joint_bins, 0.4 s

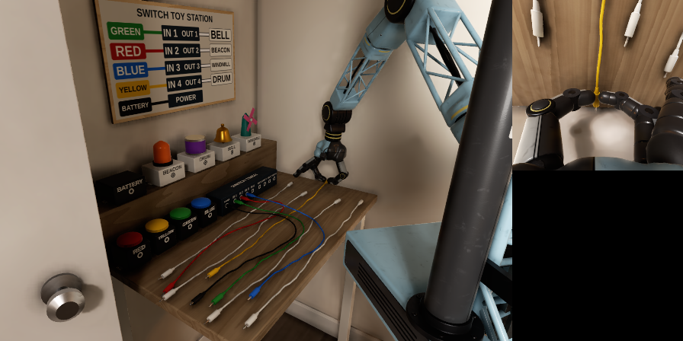R joints 4 43 6 97 -5 35 -42, 783 21 30, 8 3 -100, 68 73 8, 4, tips 0 -16 158, 30 117 163, 0 11 160, -30 116 164. Torso joints 438. Base. Camera -346 504 528, 92 -17 -35, -18 -98 0

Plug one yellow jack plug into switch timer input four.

156 116 158 135 134 131 65 0 128 130 127 128 126 130 128 126 127 128 127 129 128 128 128 128
